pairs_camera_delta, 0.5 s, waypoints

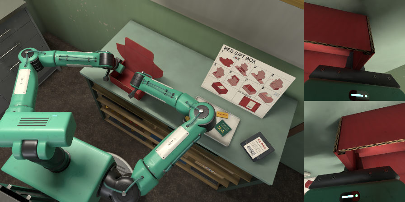R -15 -85 1220, 24 7 97, -81 -54 24, 9. L -184 -198 1269, 24 6 97, -81 -54 23, 9. Base. Camera 1060, 5 -46 -88

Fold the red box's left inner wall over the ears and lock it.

R: position x=+5 y=-3 z=+1 rotation rx=+0.5 ry=+0.8 rz=-0.4 grip=+23 | L: position x=+2 y=-4 z=+2 rotation rx=+0.4 ry=+0.3 rz=-0.2 grip=+15 | base forward=+0 left=+0 turn_left=+0.0
